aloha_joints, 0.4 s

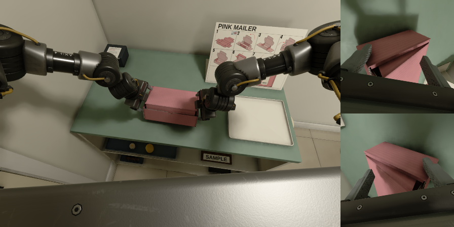R joints 81 27 -117 114 -54 -44 76, 496 -159 108, 44 10 -89, -90 -2 -44, 96. L joints 84 19 -119 98 -40 -26 42, 554 83 107, 35 -25 -90, 79 -43 43, 96. Torso joints 832. Base. Camera 116 -4 730, 49 -3 -87, -6 -100 0
[1.468, 0.337, -2.069, 1.716, -0.692, -0.456, 0.738, 0.88, 1.419, 0.470, -2.036, 1.996, -0.934, -0.773, 1.332, 0.87, 0.832, 0.000, 0.000, 0.000]

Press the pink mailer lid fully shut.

[1.514, 0.284, -2.030, 1.592, -0.818, -0.195, 0.782, 0.88, 1.476, 0.493, -1.994, 1.927, -0.939, -0.495, 1.308, 0.87, 0.832, 0.000, 0.000, 0.000]
